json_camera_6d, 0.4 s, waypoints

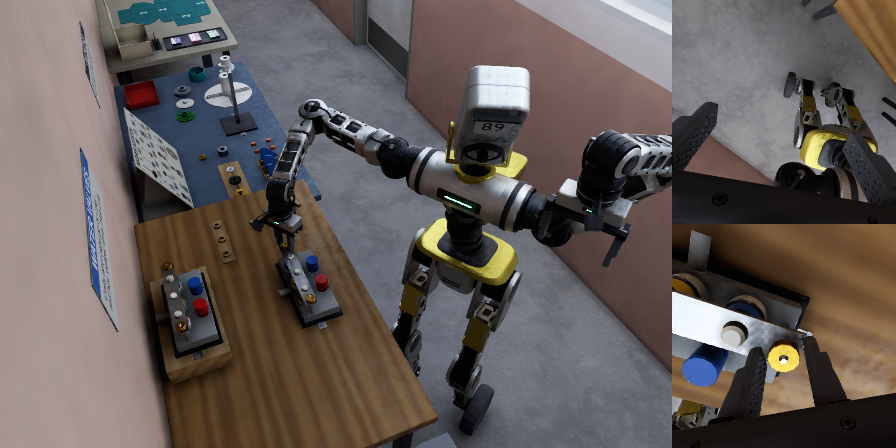R -151 59 1569, 2 72 70, -82 -39 43, 33. L 442 39 970, 3 72 70, -80 -40 44, 110. Base. Camera 2097, -3 -72 -70
{"right": {"position": [-0.151, 0.059, 1.569], "rotation": [-0.579, 0.579, -0.575, -0.815, -0.389, 0.429], "gripper": 0.033}, "left": {"position": [0.442, 0.039, 0.970], "rotation": [-0.595, 0.572, -0.565, -0.804, -0.401, 0.440], "gripper": 0.110}, "base": [0.000, 0.000, 0.000]}

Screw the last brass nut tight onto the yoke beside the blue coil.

{"right": {"position": [-0.152, 0.059, 1.569], "rotation": [-0.579, 0.577, -0.576, -0.815, -0.389, 0.429], "gripper": 0.017}, "left": {"position": [0.441, 0.040, 0.970], "rotation": [-0.595, 0.572, -0.565, -0.804, -0.401, 0.440], "gripper": 0.110}, "base": [0.000, 0.000, -0.001]}
